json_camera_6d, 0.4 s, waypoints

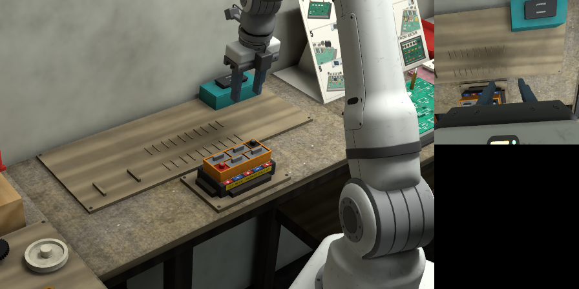R 62 -113 1457, -10 79 61, 79 -31 53, 51. Camera 848, 5 -83 -56
{"arm": {"position": [0.062, -0.113, 1.457], "rotation": [-0.607, -0.533, 0.589, 0.788, -0.309, 0.533], "gripper": 0.051}}

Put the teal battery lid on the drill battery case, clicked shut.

{"arm": {"position": [0.039, -0.185, 1.597], "rotation": [-0.596, -0.631, 0.497, 0.783, -0.317, 0.535], "gripper": 0.092}}
